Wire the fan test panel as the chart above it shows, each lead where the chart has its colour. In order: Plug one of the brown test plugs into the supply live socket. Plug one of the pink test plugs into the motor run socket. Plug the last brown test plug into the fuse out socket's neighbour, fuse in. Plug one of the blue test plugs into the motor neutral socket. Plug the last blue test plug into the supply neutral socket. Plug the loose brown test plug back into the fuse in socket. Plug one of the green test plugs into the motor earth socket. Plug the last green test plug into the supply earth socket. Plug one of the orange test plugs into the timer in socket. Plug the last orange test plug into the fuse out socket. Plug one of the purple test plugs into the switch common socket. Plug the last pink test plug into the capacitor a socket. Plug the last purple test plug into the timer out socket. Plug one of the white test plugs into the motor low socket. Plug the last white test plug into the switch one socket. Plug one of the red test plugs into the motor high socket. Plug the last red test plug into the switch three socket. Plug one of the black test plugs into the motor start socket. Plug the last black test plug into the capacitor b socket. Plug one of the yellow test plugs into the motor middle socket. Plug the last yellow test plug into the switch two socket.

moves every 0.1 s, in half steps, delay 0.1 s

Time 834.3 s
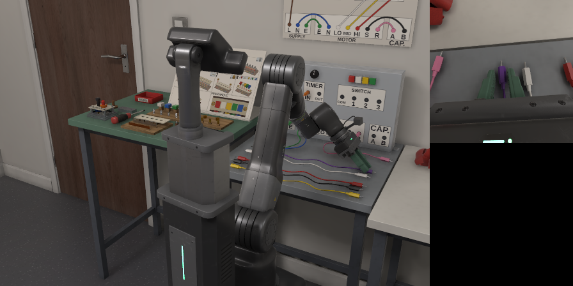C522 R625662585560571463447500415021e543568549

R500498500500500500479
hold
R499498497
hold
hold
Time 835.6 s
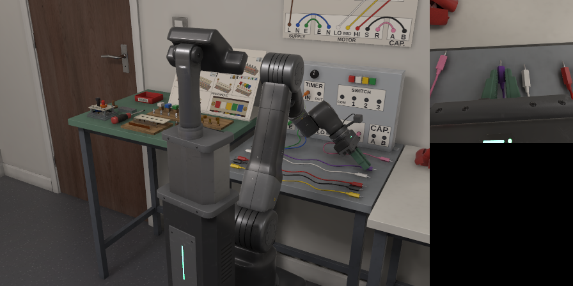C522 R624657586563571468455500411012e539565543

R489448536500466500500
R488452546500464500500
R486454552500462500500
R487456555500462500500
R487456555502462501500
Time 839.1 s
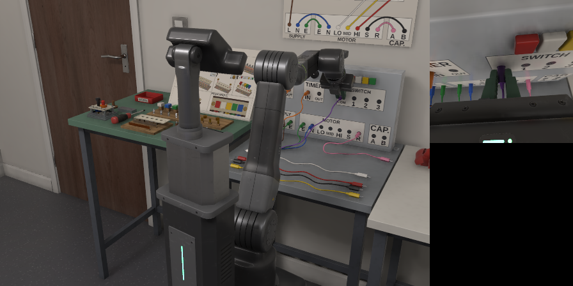C522 R616616648536572559585500447012e537564543

hold
hold
R506500508
R503500505503500497512
R501500504
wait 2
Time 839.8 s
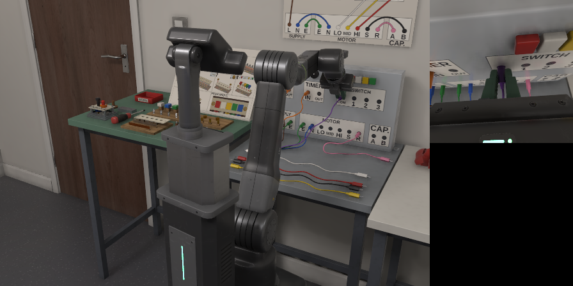C522 R616616649537571559585500447024e537564542

R501498498
R498492493502502501500
R497486491502506501500
R493474483500514500500
R492466472500524500500
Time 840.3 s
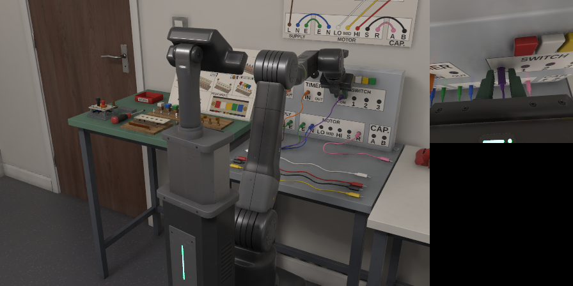C522 R616614648539571559583500444024e536563541

R497474455500530500500
R507494439500534500500
R515516425500536500500
R520536416500536500500
R521546412501536498500
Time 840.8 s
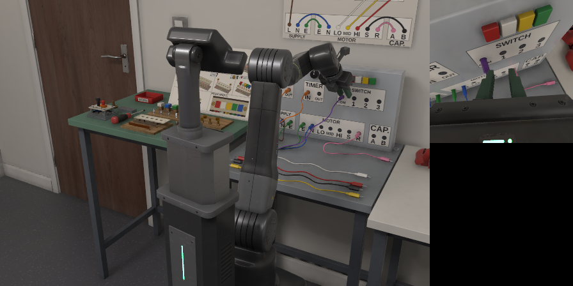C522 R618613633555571544562501422024e531560533

R521552414501536498500
R521558419502536501500
R521562421502536501500
R520562422500536500500
R518564422500536500500
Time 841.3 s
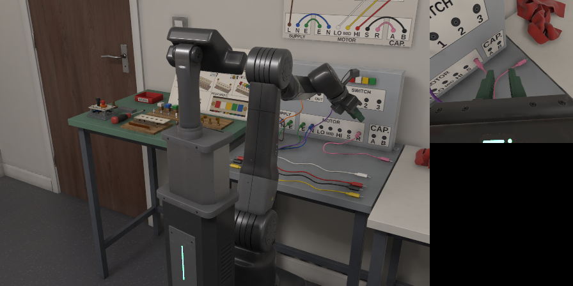C522 R624629610567571524532502405024e531559528

R518564422500536500500
R520562424500536500500
R525558441500536500500
R528552465500536500500
R534540504500536500500
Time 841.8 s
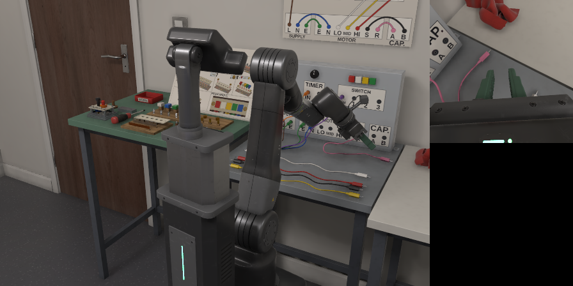C522 R630646591571571500498502400024e537561534

R542528540500534500500
R546520561500534500500
R546516567500534500500
R538512558501530498500
R526510544501524498500
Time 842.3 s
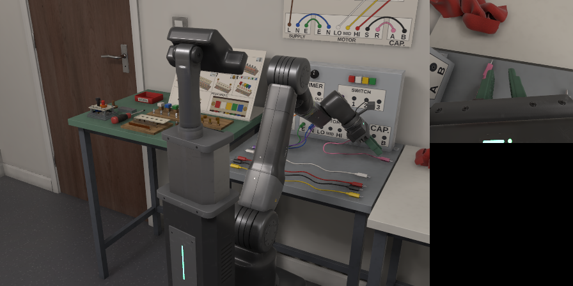C522 R642653604567571477466502406024e551574557

R513504525503516499500
R507502511500508500500
R503500503500504500500
hold
hold
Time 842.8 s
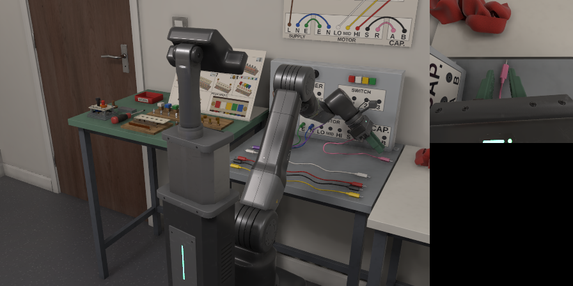C522 R645655610564571470455503411024e554578563

R499498497
R499500497
R504506495500504500500
R507514492500508500500
R512524489500512500500
R512528487500512500500
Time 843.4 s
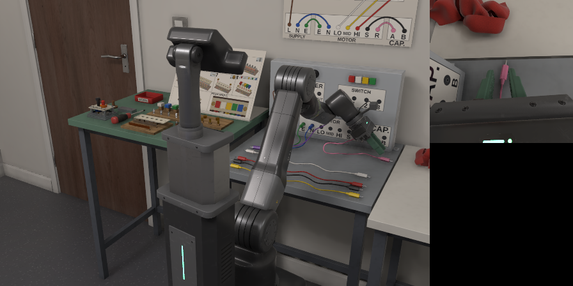C522 R647657609563571467452503412024e556580565

R509522490500508500500
R504512495
R501504498
hold
hold
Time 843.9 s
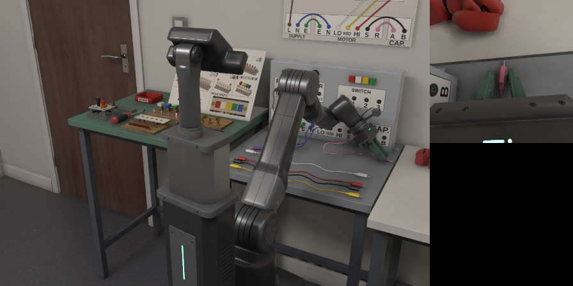C522 R648662607561571464447502415024e558582566

R498498499500500500476
hold
hold
hold
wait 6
R499494497500496500500
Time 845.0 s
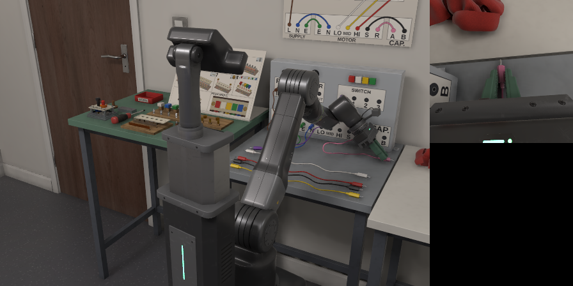C522 R648661607561571464447502415012e558582566

R496484499500492500500
R491464501502484501500
R486448506500476500500
R476440511500468500500
R467442517500464500500
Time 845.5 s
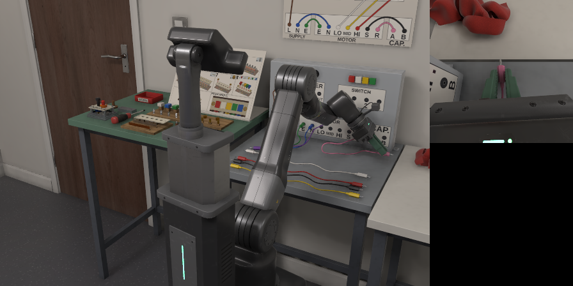C522 R646653609566571474461502408012e552575559

R470454516499464502500
R479470512499464502500
R486480506499462502500
R489484503502462501500
R489484501502464501500
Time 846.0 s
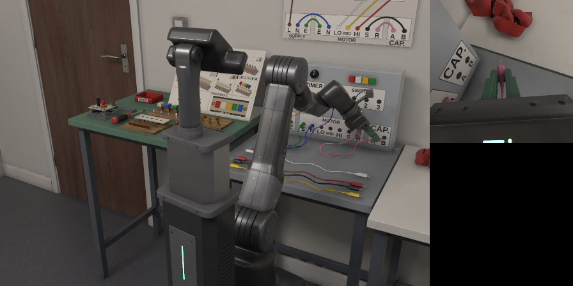C522 R640644612570571498496501400012e544567547

R489486503499464502500
R489486503499462502500
R489486503500464500500
R489484501500464500500
R489486503499462502500
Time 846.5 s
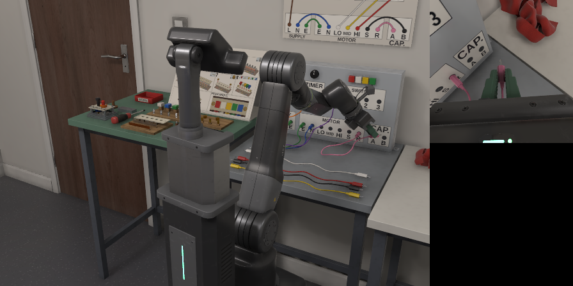C522 R637640613566572522531501405012e540563538

R489486503497464501500
R489488503498464499500
R493494508500462500500
R501506517499462502500
R513528533497464501500
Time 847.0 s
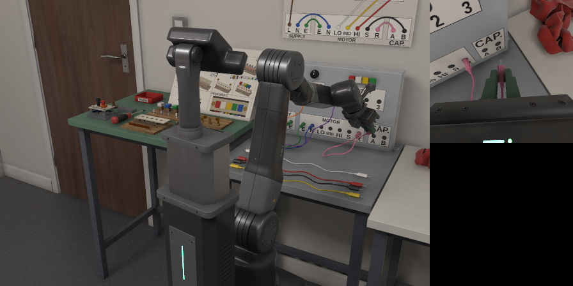C522 R635638615553573543562501422012e539562534

R522544545498464499500
R523546541500466500500
R519536533500470500500
R512522521500480500500
R505510510500488500500
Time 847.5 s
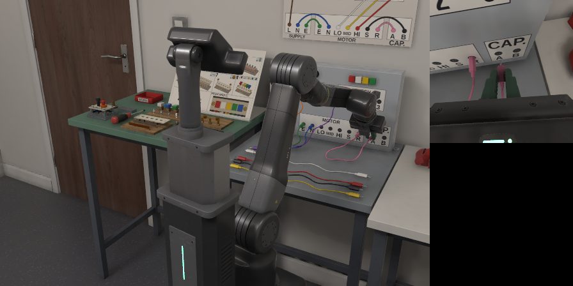C522 R640649625538573557583500444012e550567542

R499502502
R498500499
hold
hold
R500498500
R503498503498498499500
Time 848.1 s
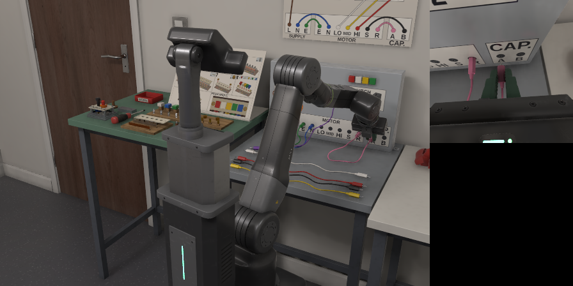C522 R641650626536573558585500447012e551568543

R504498508
R505498510
R505498510
R507498511
R510500516
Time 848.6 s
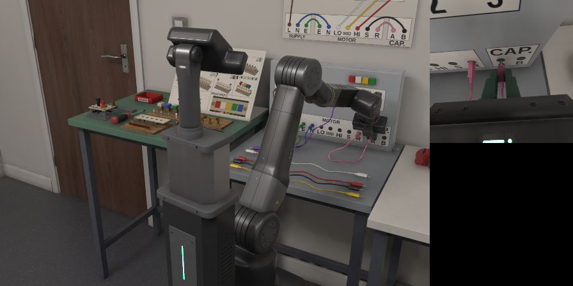C522 R642649628535574557585500448012e553569545

R511500518
R511500518503500499500
R512500521
hold
hold
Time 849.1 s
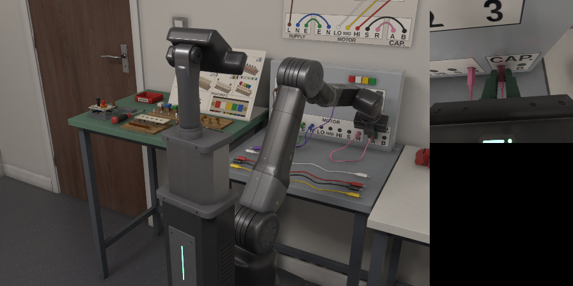C522 R644649631534575557585500448012e554570547

R505498510
R503500505503500497510
R501500504503500497509
hold
hold
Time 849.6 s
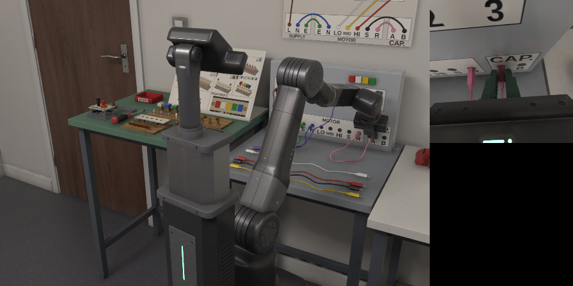C522 R644649631535574557585500448012e554570546

R503498505
R500498500
hold
R495492494502496501500
R494484492502492501500
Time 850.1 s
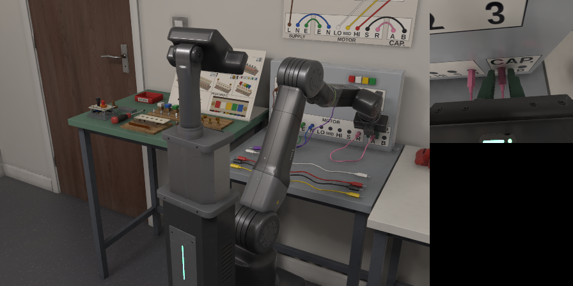C522 R644649631535573558586500449021e554570546

R490468484500484500500
R482452478500476500500
R472438468501468498500
R462430461501464498500
R449426469500464500500
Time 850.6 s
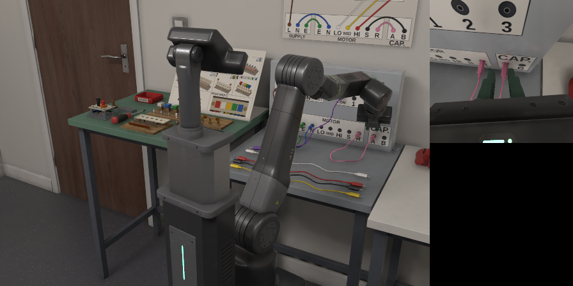C522 R638636624520573565596499471021e551565537

R438426485502462501500
R429434501501462503500
R419442512499462502500
R410454520500462500500
R405466521500462500500
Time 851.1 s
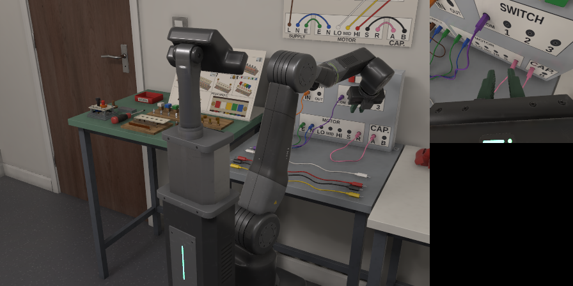C522 R618619624496572569600500506021e544562531

R400484519500462500500
R397498520501464503500
R399512521501464503500
R402520519500462500500
R402526519500462500500
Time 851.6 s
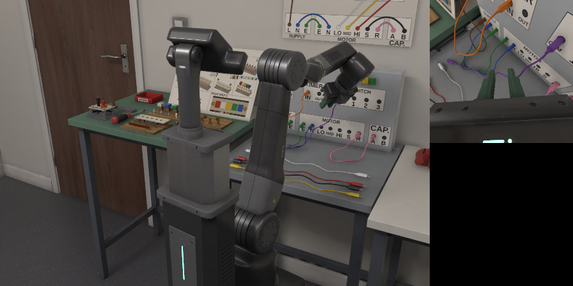C522 R590619630472572563591499541021e538561531

R400528519501462503500
R402530517501464503500
R404532518500464500500
R407538517500462500500
R409542515499462502500
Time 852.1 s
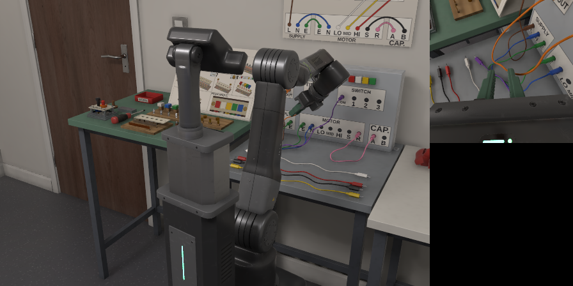C522 R563629635451572550571500570021e535561535

R414548515501464503500
R420554515502464501500
R434562511500462500500
R450572507499464502500
R467570506501468503500
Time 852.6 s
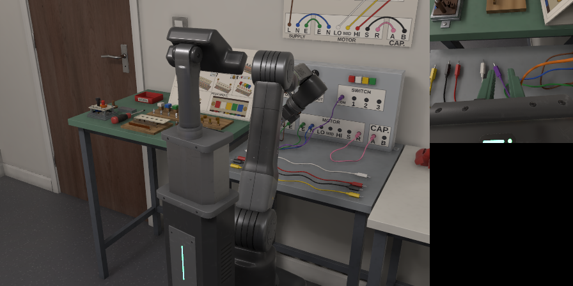C522 R544645639436571530542500591021e536566548

R479558502502472501500
R489536501500480500500
R494518498500490500500
R496506499500496500500
hold
